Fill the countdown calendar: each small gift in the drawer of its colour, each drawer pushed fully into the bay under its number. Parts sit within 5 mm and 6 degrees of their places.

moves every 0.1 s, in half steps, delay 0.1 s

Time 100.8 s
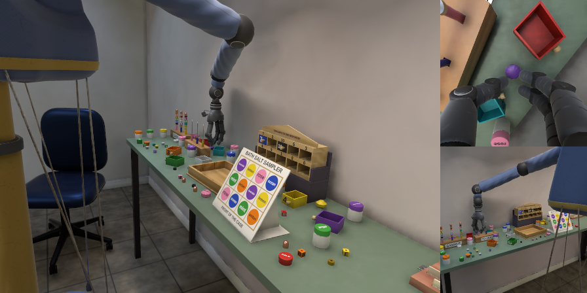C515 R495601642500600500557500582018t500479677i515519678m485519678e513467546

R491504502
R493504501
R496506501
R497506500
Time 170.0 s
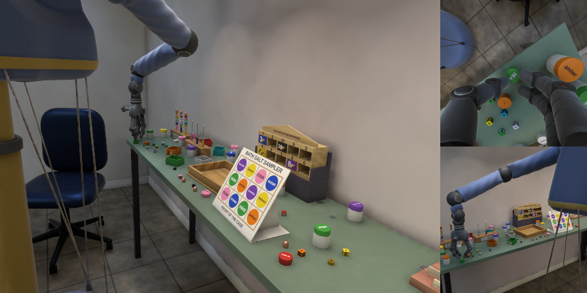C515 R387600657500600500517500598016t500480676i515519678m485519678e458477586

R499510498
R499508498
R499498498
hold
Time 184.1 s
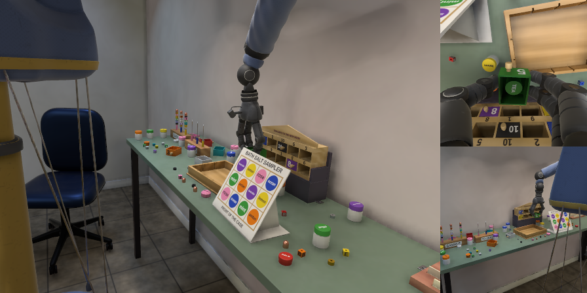C515 R538570503513599503458503591048t500465676i515535678m485535678e531434405

R566480455506488498500
R557484472506494498500
R548488487506498498500
R536492497
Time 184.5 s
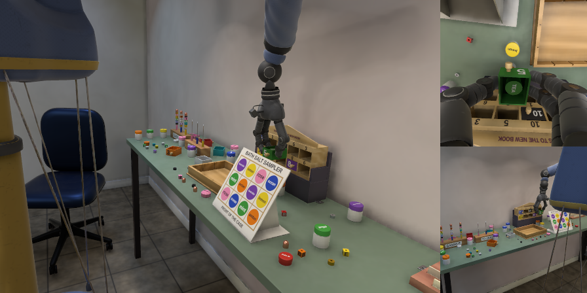C515 R550567496513599507453500588048t500465676i515535678m485535678e525433395

R522494503503500498500
R509494505
hold
hold
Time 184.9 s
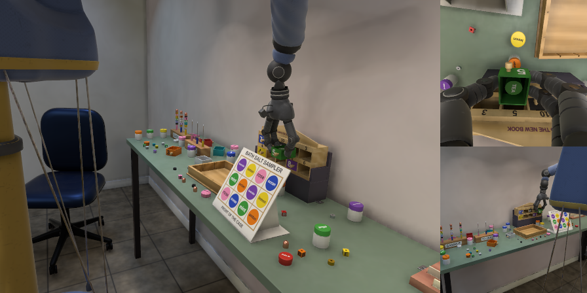C515 R555567497514599509453499588048t500465676i515535678m485535678e525433394

hold
R497494500495500507500
R500490500493500513500
R501490504491500515500
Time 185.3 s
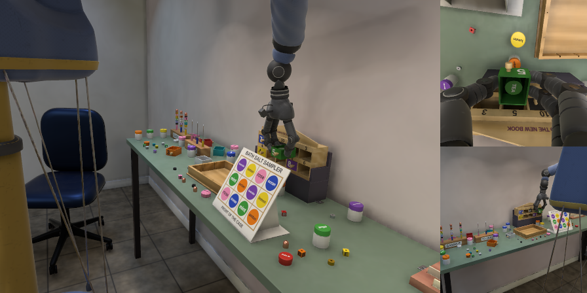C515 R555566497509599506453499588048t500465676i515535678m485535678e526433397

R501492502492500512500
hold
R497494500
hold
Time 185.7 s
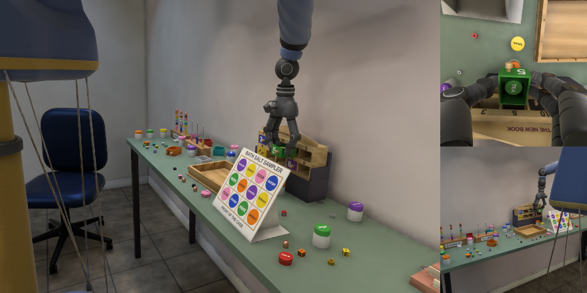C515 R555566497504600503453499588048t500465676i515535678m485535678e528433400

hold
R494500499504500492500
R494504499507500487500
R496498498503500498500
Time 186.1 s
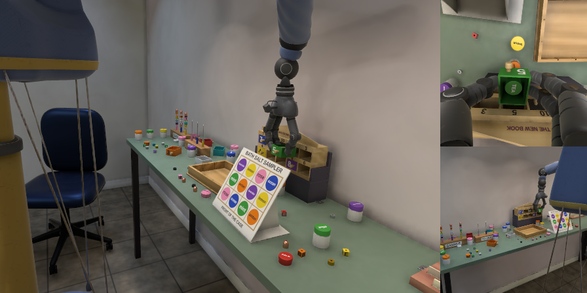C515 R555566497508600505453500588048t500465676i515535678m485535678e527433398

R500490500496500511500
R500490503493500511500
hold
hold
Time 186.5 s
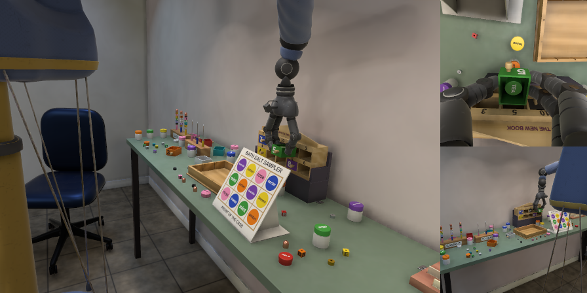C515 R555566497503600502453499588048t500465676i515535678m485535678e528433401

hold
hold
hold
R497500500502500496500
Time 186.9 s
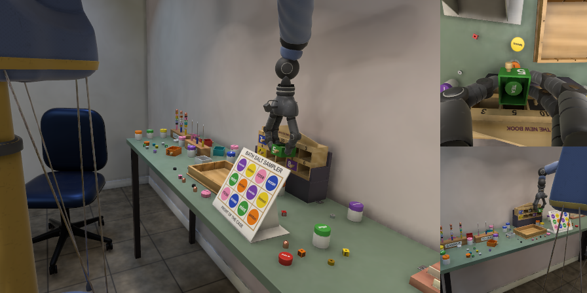C515 R555565497503600502453500588048t500465676i515535678m485535678e528433400

R496502498507500492500
R495502497507500489500
R493500498507500489500
hold
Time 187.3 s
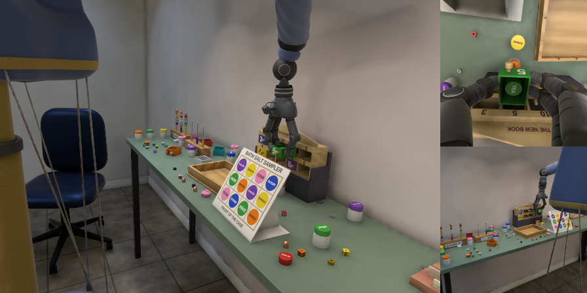C515 R555566497509599506453499588048t500465676i515535678m485535678e526433397

R497498500502500496500
R498498501502500499500
hold
hold
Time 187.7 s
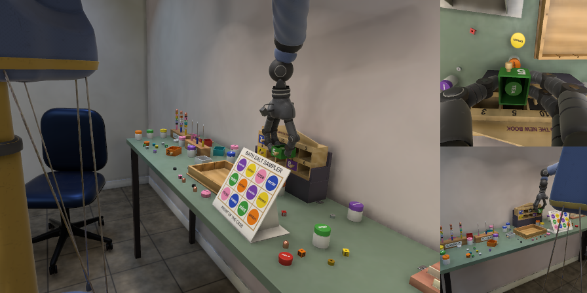C515 R555567497511599507453499588048t500465676i515535678m485535678e526433396

R498496501t500514497i500488497
R501498504
R502498506
R503500508
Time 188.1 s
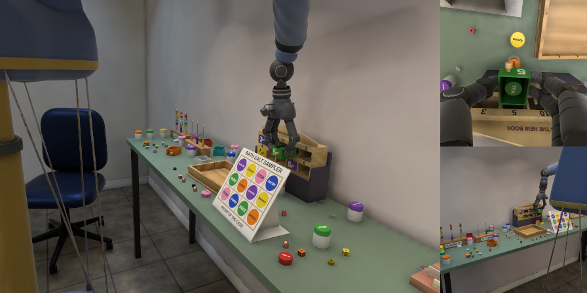C515 R556567497511599507453499588048t500465677i515535678m485535678e526433397

R503500508
R502498506
R504496505
R505496503
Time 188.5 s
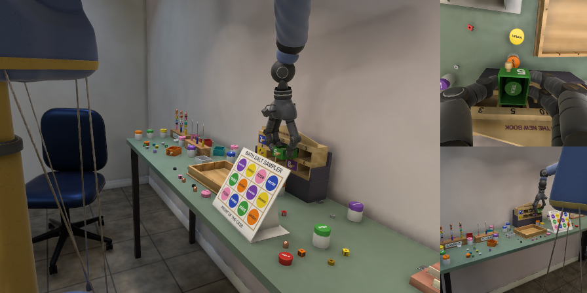C515 R557568499511599507453499588048t500465677i515535678m485535678e527433398

R507496505
R507496505
R505498506
R507496505
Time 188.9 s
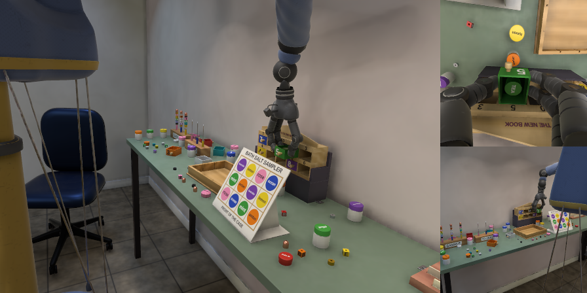C515 R559568500511599507453499588048t500465677i515535678m485535678e528433400

R507496505
R505496503
hold
R500496500
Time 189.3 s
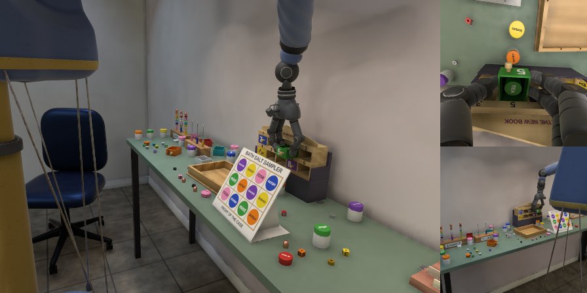C515 R560568501511599507453499588048t500465677i515535678m485535678e528434401

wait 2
Rt500511498i500491498m500492499
Rt500504499i500497499m500497499
Rt500499500i500501500m500501500
Rt500498500i500502500m500502500
Rt500497500i500503500m500503500
